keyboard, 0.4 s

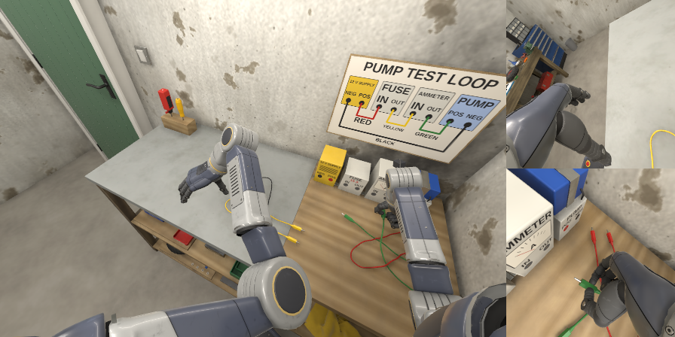R 454 628 372, -23 94 24, 90 30 -32, 0, tips 19 36 105, 18 57 107, 7 45 63, -10 43 55, -22 42 50. L -145 491 376, 1 100 1, 100 -1 3, 96, tips 15 12 123, 21 -106 124, 4 -106 125, -13 -107 122, -28 -104 102. Base. Camera 687, 0 72 70, 100 0 0

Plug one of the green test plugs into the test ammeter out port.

R> d21 f23 w11 i1 e5 j2
